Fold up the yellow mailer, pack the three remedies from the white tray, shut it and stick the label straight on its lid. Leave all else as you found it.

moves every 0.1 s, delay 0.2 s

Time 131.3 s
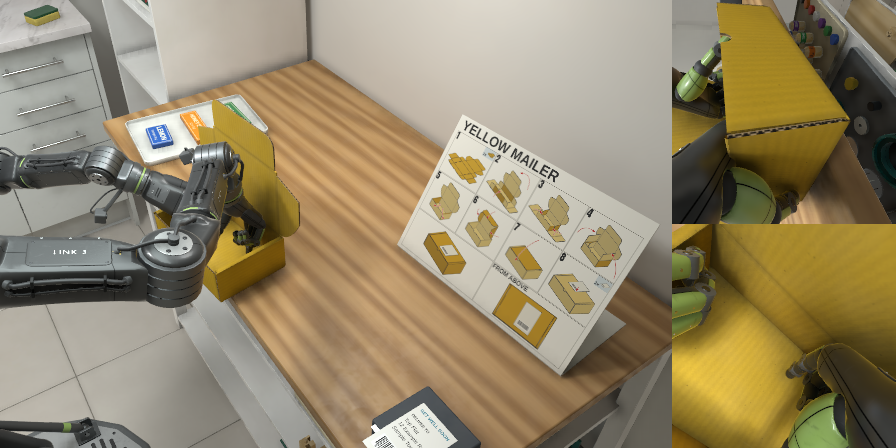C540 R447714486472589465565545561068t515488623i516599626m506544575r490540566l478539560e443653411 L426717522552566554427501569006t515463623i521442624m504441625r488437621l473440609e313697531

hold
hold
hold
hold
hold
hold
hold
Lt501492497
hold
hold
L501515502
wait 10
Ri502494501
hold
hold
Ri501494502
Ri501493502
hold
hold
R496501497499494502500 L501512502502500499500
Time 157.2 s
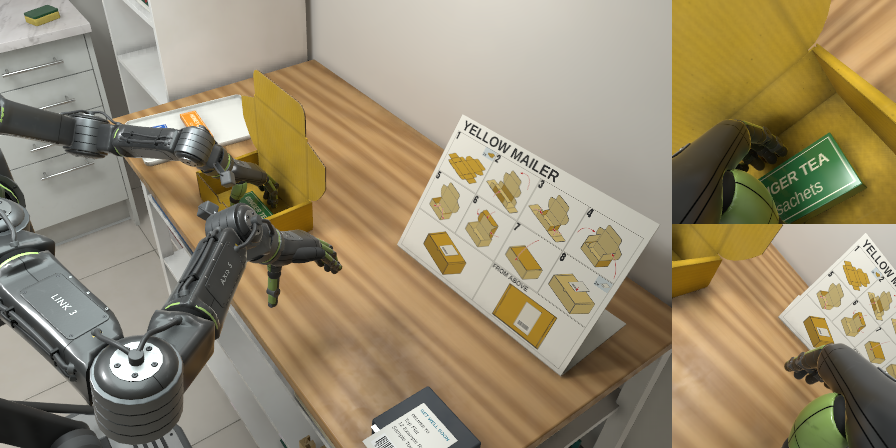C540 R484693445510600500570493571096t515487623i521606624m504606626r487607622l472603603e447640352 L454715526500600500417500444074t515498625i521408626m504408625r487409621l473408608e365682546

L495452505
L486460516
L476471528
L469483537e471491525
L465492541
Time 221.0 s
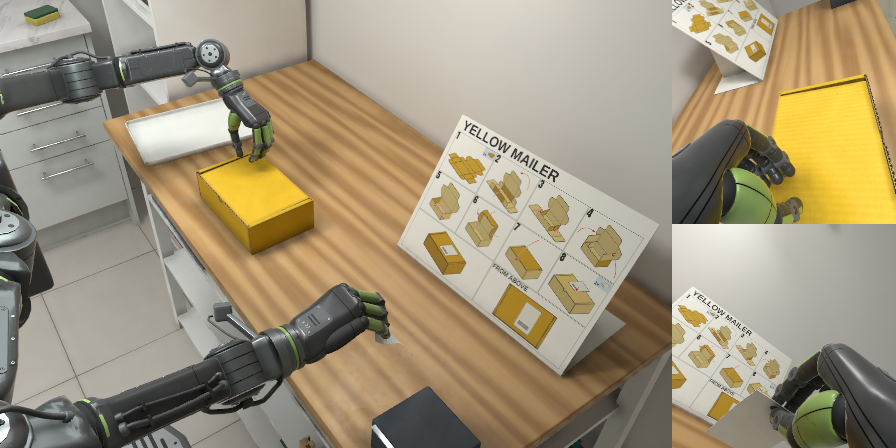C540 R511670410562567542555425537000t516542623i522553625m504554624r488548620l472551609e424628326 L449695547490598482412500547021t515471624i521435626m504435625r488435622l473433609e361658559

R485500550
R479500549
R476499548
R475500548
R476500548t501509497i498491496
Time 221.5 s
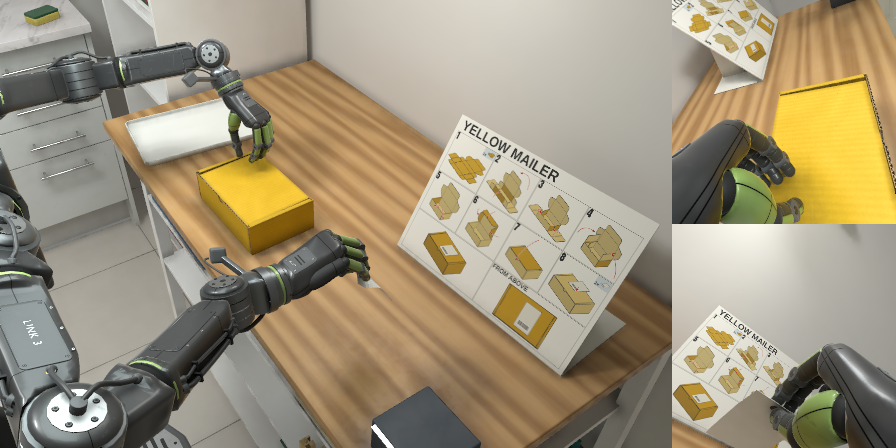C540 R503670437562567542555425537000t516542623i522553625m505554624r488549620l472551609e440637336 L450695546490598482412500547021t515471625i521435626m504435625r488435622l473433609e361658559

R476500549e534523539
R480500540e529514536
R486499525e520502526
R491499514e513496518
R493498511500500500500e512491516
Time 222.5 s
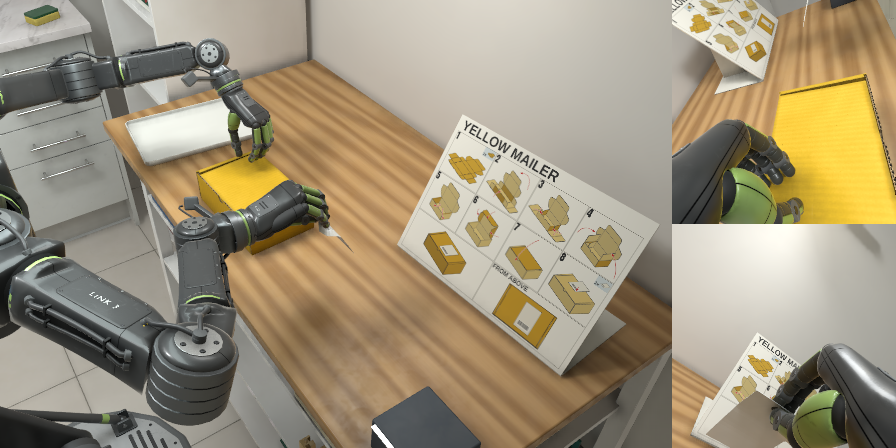C540 R489671465562567541555426537000t515542623i520552625m505553624r488549620l472551609e461644361 L450695547490598482412500547021t515471625i521435626m504435625r488435622l473433609e361658559

R492499511e488555509
R492500511e491543514
R491499513
R490498515
R490499516
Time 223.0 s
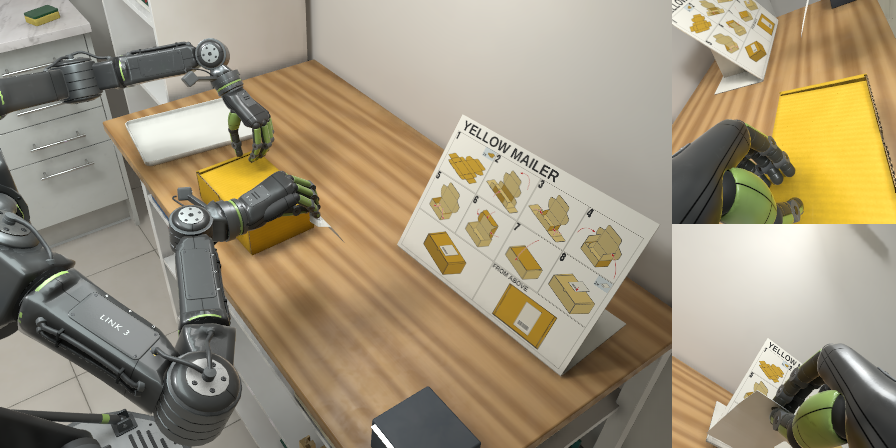C540 R485671472561567542555426538000t515542623i520552625m505553624r488549620l472551609e458665367 L450695547490598482412500547021t515471625i521435626m504435625r488435622l473433609e361658559

R485500523
R478500533501500499500
R473500540
R472500541500499499500
R472500541500499499500
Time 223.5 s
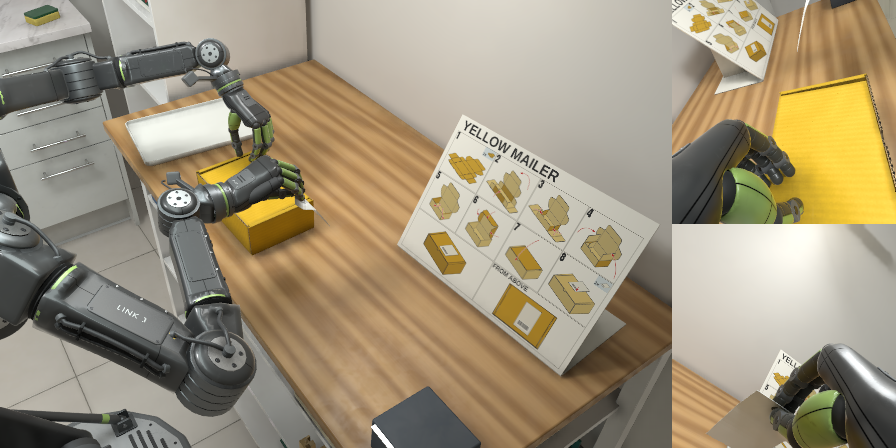C540 R476672487562566543555425537000t515542623i520552625m505553624r488549620l472551609e459673386 L450695547490598482412500547021t515471625i521435626m504435625r488435622l473433609e361658559

R473500540501499499500
R473500540501499499500
R473501540501499499500
R477504537e488503542
R482508532
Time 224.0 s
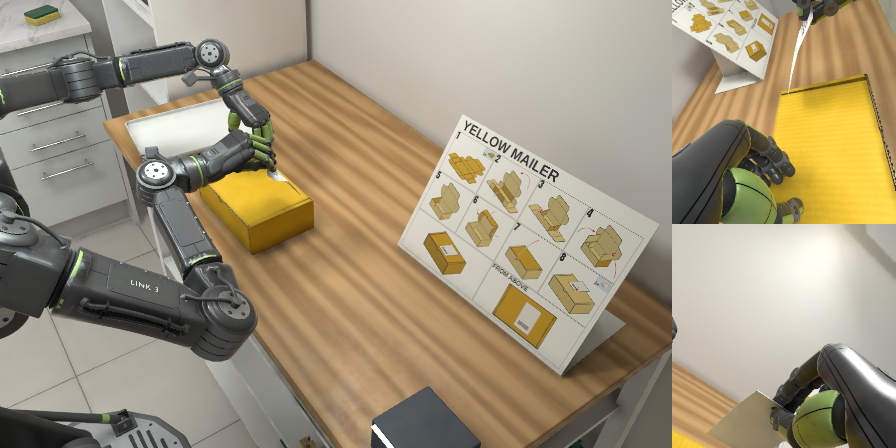C540 R462673510562565544553424537000t515542623i520552625m505553624r488549620l472551609e454680413 L450695547490598482412500547021t515471625i521435626m504435625r488435622l473433609e361658559

R486511527
R488514524500499500500
R493510515
R497504505
hold
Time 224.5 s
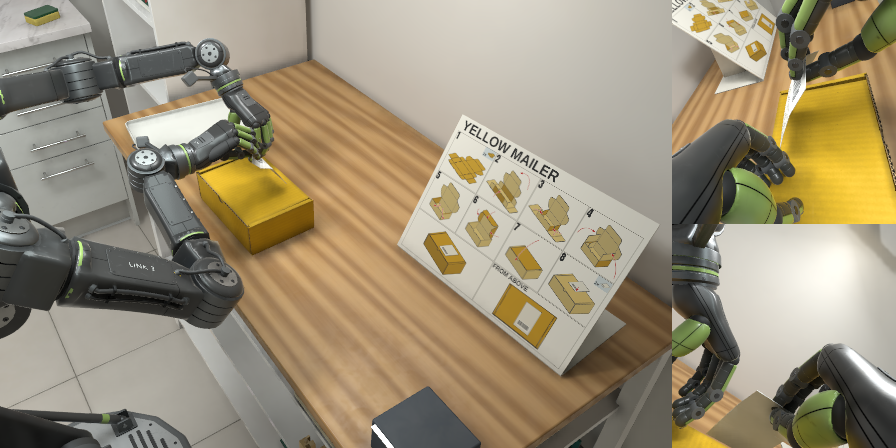C540 R455679524562564544552424538000t515542623i520552625m505553624r488549620l472551609e448682427 L449695547490598481412500547021t515471625i521435626m504435625r488435622l473433609e361658559

hold
hold
hold
R500498497 L499498498
L499498497
hold
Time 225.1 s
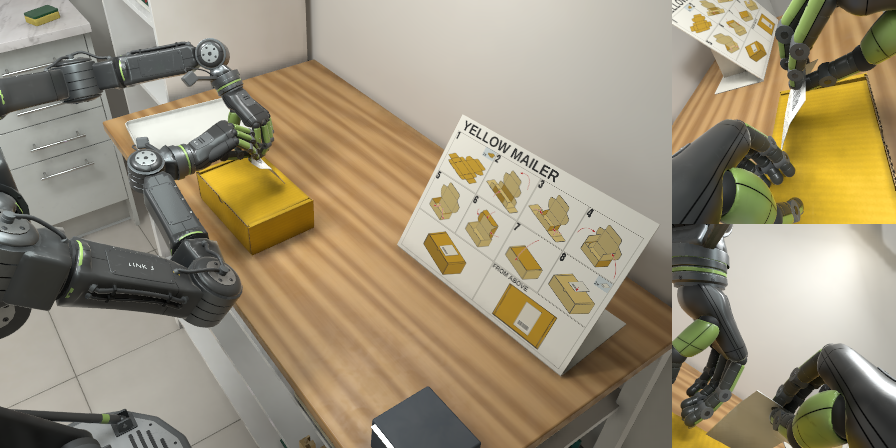C540 R455679524562564545552424538000t515542623i520552625m505553624r488549620l472551609e448682427 L449695547490598481412500547021t515471625i521435626m504435625r488435622l473433609e361658559

hold
R499499498
hold
R498503497
R496510496500501500500
R493515494500502500500
R492516494500502501500
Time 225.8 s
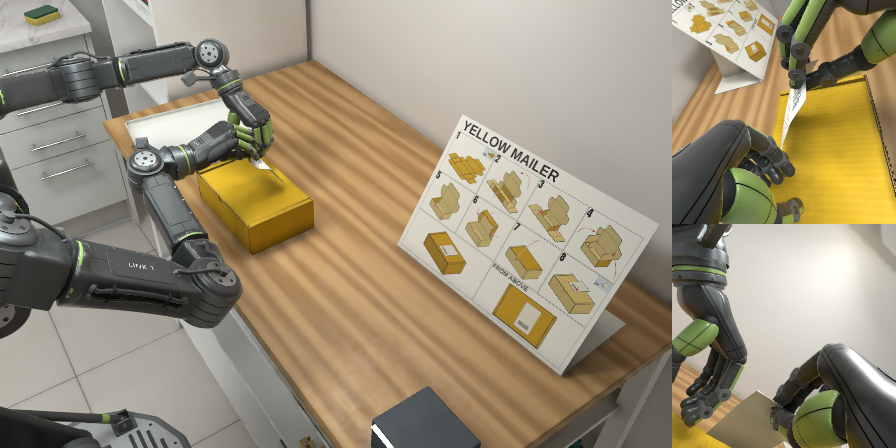C540 R454680524562565544552424538000t515542623i520552625m505553624r488549620l472551609e447683426 L449695547490598481412500547021t515471625i521435626m504435625r488435622l473433609e361658559

R492516494499501502500
R492515493497500504500
R492515493496500505500e498503498
R493516494496500506500
R495516495496500506500
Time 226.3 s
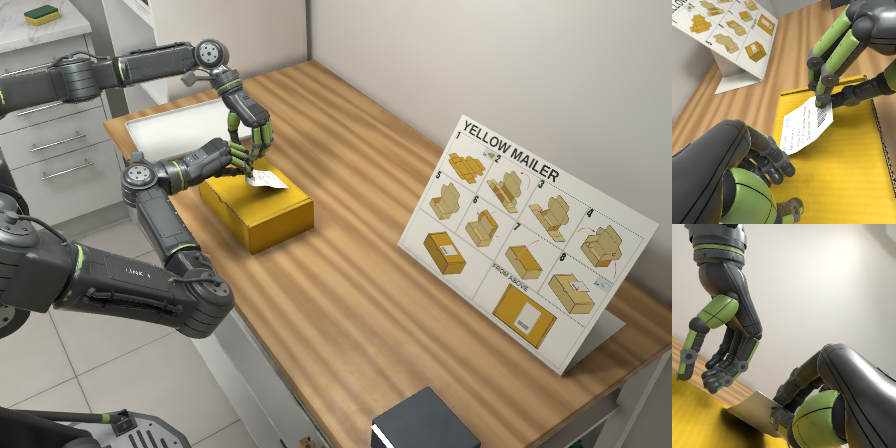C540 R450689521560568541556427539000t515542623i520552625m505553624r488549620l472551609e445687424 L449695547490598481412500547021t515471625i521435626m504435625r488435622l473433609e361658559

R496517496496500506500
R497513497497500505500
hold
R499503498
hold
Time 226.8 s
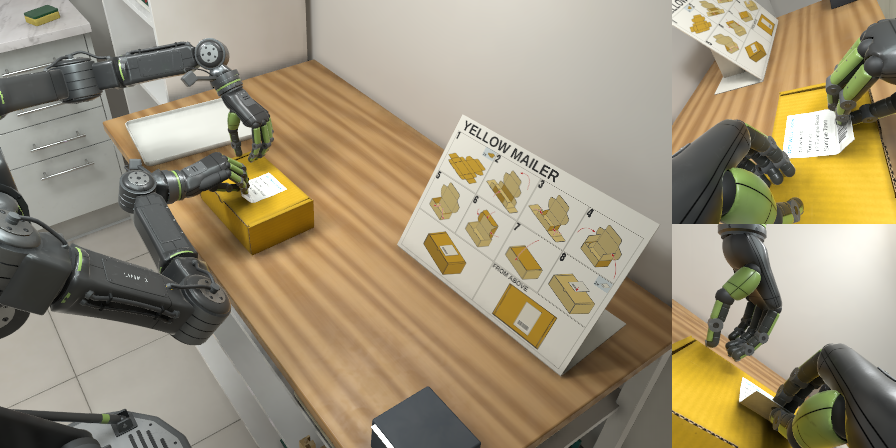C540 R447697519553576537563435543000t515542623i520553625m505553624r488550621l472551609e443689423 L449695546490598481412500547021t515471625i521435626m504435625r488435622l473433609e361658559

hold
L508500487
L516501475
Rt502509497r500497499 L520501470e519498491
L520501471
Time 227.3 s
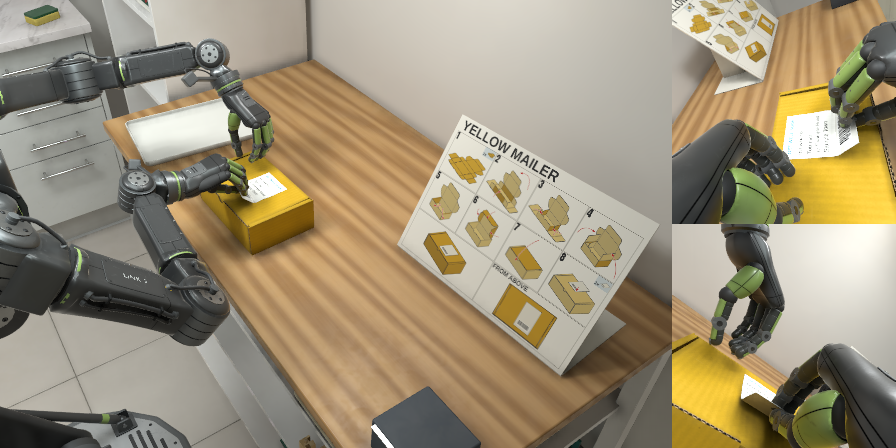C540 R447698519553576536563436543000t515542623i520552625m505553624r488550621l472551609e443689423 L452695543490598481412500548021t515471625i521435626m504435625r488435622l473433609e364658557

L518503473
L517505475
Rr501496498 L511510482
Rt501507498i500494498m500498499r501497499 L505513491
Rt500502499i500498499m500499499r500499500 L501509497
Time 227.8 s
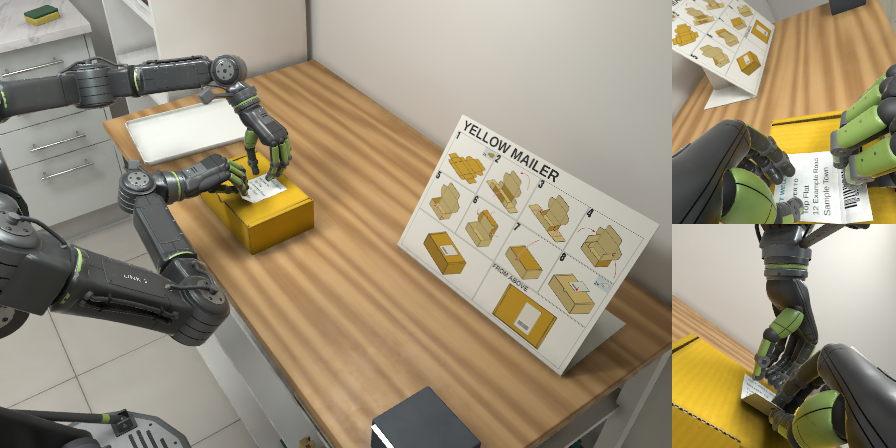C540 R447698519553577537563436543000t515541623i520552624m505553624r487550621l472551609e443689423 L462698529490598481412500548021t515471625i521435626m504435625r488435622l473433609e373659552

Rt500499500i500501500m500501500r500502500l500501500 L499505499
Rt500497500i500504500m500504500r500504500l500504500 Lr499498500
Rt500495500i500506500m500506500r500505500l500506500 Lm500498501
Rt500487501i500512501m500511501r500513500l500514500 Lr499497501
Rt499485500i501511501m500510501r500510500l500511500 Lm500497502
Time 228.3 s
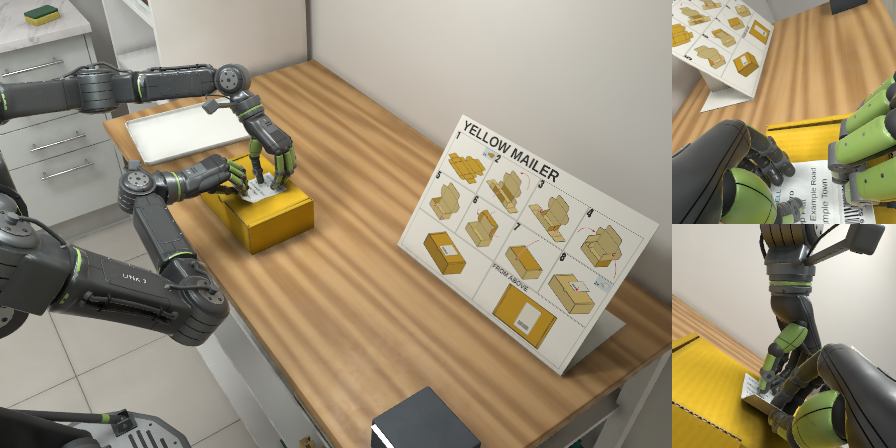C540 R447698519553577536563436544001t516539624i520554624m505555624r488552621l472554609e443689423 L463700528491598482412501547020t515471625i521435626m504437624r488437621l473433609e373660551

Rt499486500r500510500 Lm500496502r499496502
Rt499490500r500506501l500506500
Lm500495503
Lr499495502
Rt498496500r500501500 Lm500495503
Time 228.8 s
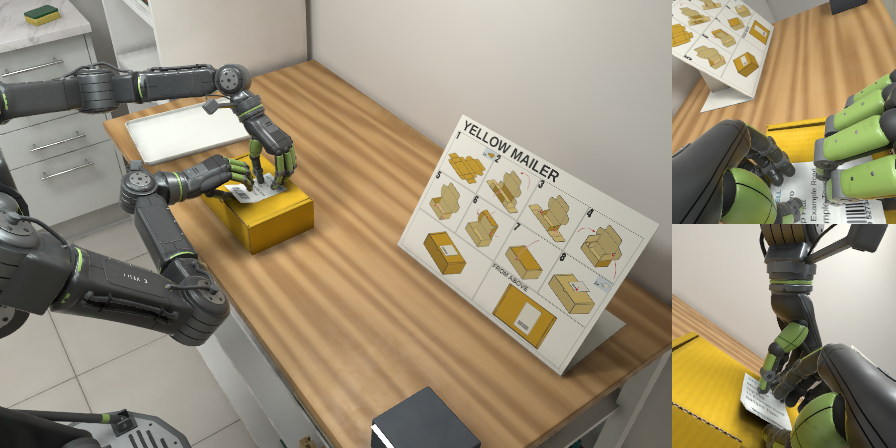C540 R448698519553577536563436543026t516525624i521566625m504566625r488566622l472568609e443689423 L463700528491598482412501547020t515471625i521435626m504437624r488436621l473433609e373660551

Lm499494503
R494498495
R490498492t499499501 Lr500495501
R489498491t500503501 Lm500494502
R490497493500500501500t501504501i500498500m500499501r500498500l501498500e495506498
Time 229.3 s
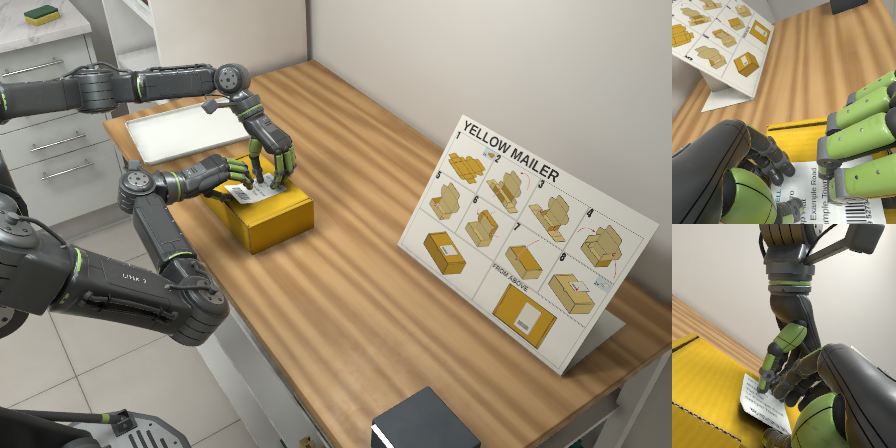C540 R446698518553577537563436543030t514521624i521566625m504566625r488567622l472570609e442690423 L463700528491598482412501547020t515471625i521435626m504436625r487435622l473433609e373660551

R497491500499497505500t501505500e499501500 Lm500493502
R506485509499495509500t501504499i500497500m500499500
R513487515499495511500t501510498i500495499m500497499l500499500
R515496517499496511500t500502500i500501500m500499500e501497505 Lr500498502
R512505514500497508500i500502500e494505502
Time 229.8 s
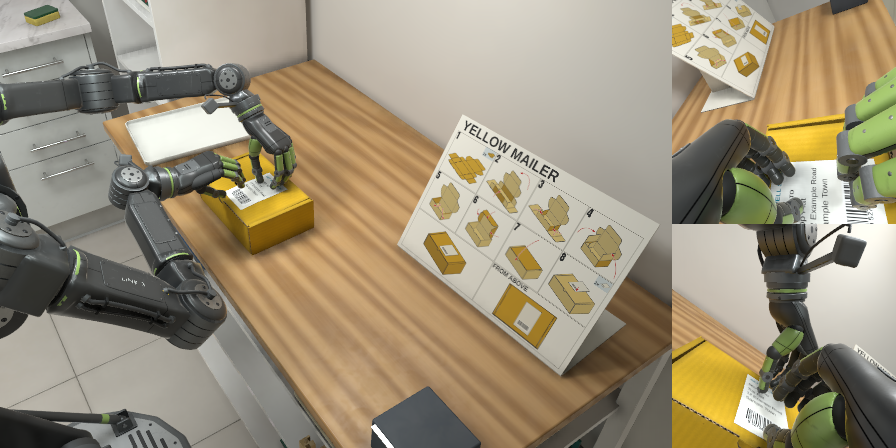C540 R444694519544581538566442547022t515528624i521564625m504565625r488565622l473568609e443689424 L463700528491598482412501547021t515471625i521435626m504436625r488433621l473433609e373660551

R507513509500498505500e492508499 Lm499493503
R503517504
R501516501 Lr499497501
R501510499
R501506498 Lm499495502
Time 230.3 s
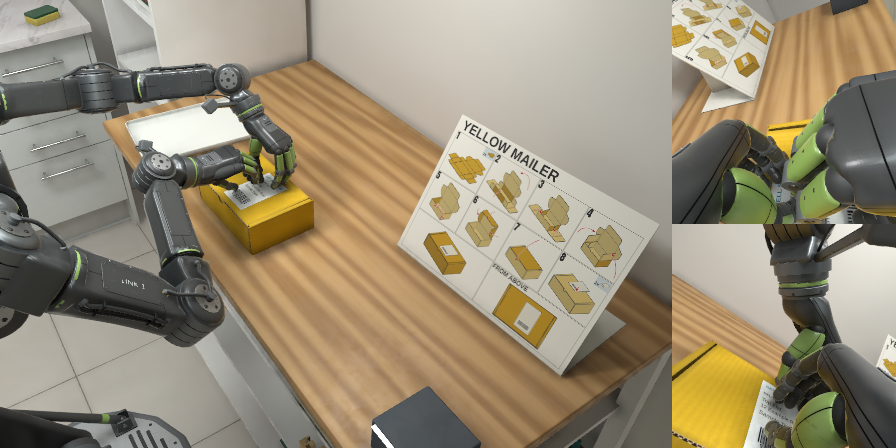C540 R448699525534586538570450551020t515530624i521565625m504564626r488565622l473567609e440692424 L463700528492598482412501547021t515471625i521435626m504434625r488434622l473433609e373660551

Rt499495501 Lm500496502
Rt499494502 Lr500498500
Rt499493502
Rt499492502 Lm500496502
Rt499491502 L498504500m500496502r500499500
R505504495t499490502 L495504503
R507504491t499489502 L492505507m500497502
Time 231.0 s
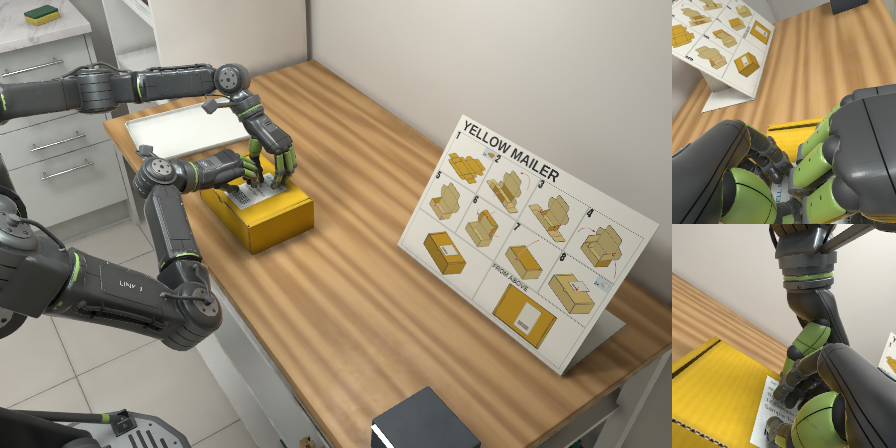C540 R448700525533586539570450550016t516533623i521565625m504564626r488565622l473567609e440692423 L463700528492598482412501547021t515471625i521435626m504434625r487433622l473433609e373660551

R508505488t496489502 L490505511r500501500
R508505487t494488502 L490506513m499501501r500502500
R509506488 L490506512m499502501
R509506488t493487502 L489507511m499503501
R509506487t492486502 L487507507m499504500
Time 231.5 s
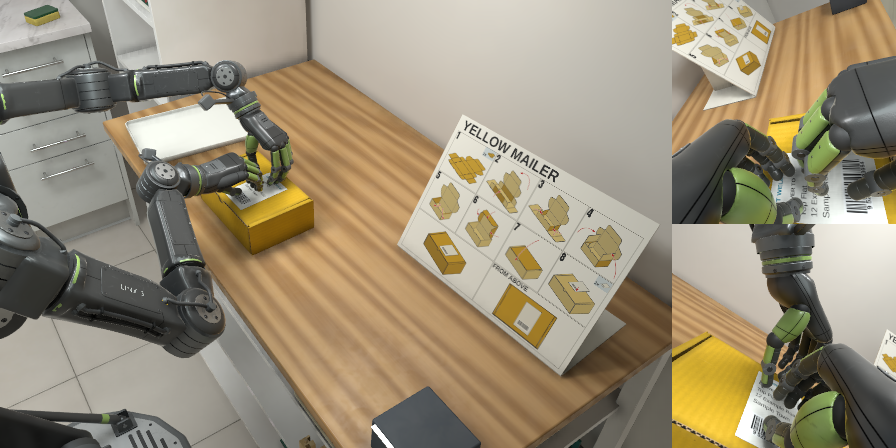C540 R451700521533585540570449550017t519533624i521565625m504564626r488565622l473567609e442692418 L460700532492598481412502548023t515471625i521435626m504430627r487434622l473433609e370660553

R509507487t491485502 L484507502m500505500
R511507485t490485502 L483506497m500506499
R513508483t490484502 L483505492m500504500
R514508481t489483502 L484504489m500503500
R514508480 L487503488
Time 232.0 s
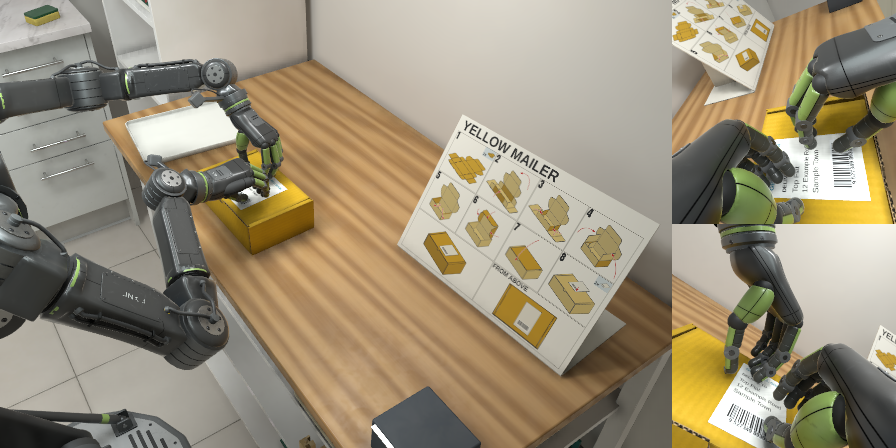C540 R455700515533585540570449550017t518532624i521565625m504564626r488565622l473567609e445692411 L454700533492598482412502547021t515471625i521435626m504435626r487435622l473433609e363662556

R514509479t488482501 L494502487
R514509480t490484501 L501502487m500498501
R510509486t490483501 L506502487m500497501
L507502487m500496501
Rt490482501 L507503488m500495501r500497501
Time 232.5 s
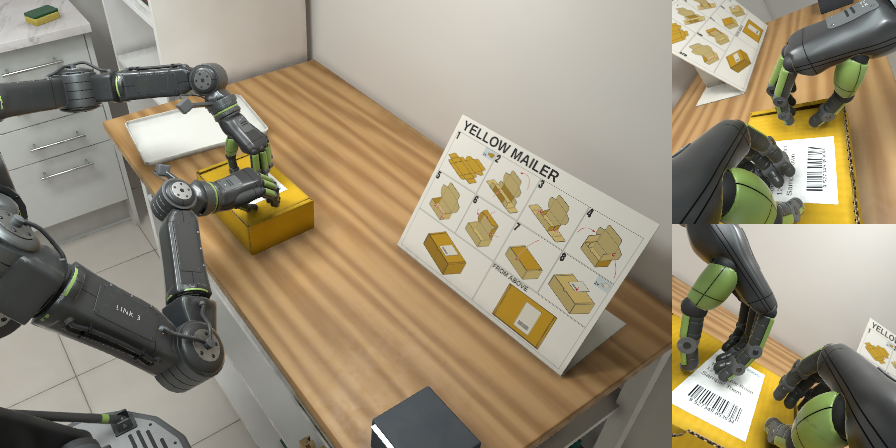C540 R461700507533585540570449550018t516532624i521565625m504564626r488565622l473567609e442695403 L451700528491598482412501547019t515471625i521435626m504439625r488437621l473433609e362663556

R503508495t489481501 L507503489
L505502492m500495501r500496501
Rt489481502 L501502495m500495502r500495501
Rt488481502 Lm500495502
Rt488480501 Lr499495501
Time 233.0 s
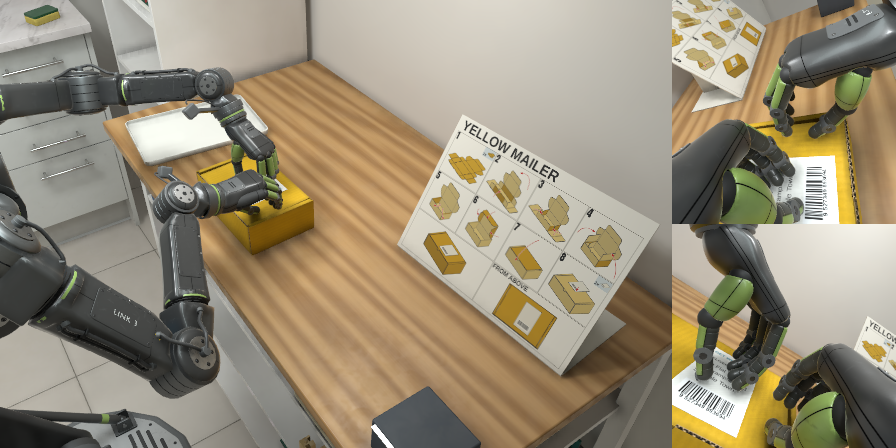C540 R461700507533585540570449550019t516531624i521565625m504564626r488565622l473567609e442696403 L454700524491598482412500547020t515471625i521435626m504437625r488437621l473433609e365663555

R502507495499501499500e478517500 L499500499
R503497494503503495500t488480501e475518499 L498488501m500495502
R505486492507506491500t488477500i500503500m500504500r500504500l500504500 L495474504t500503500i500497500m500492501r500494501l500497500
R509478490510506488500t492479500 L489467510500497499500m500497500r500498500
R512475487511506487500t499489499i500506500m500506500r500506500l500506500 L481471515500493498500t500505500i500495500m500498499r500498500l500495500
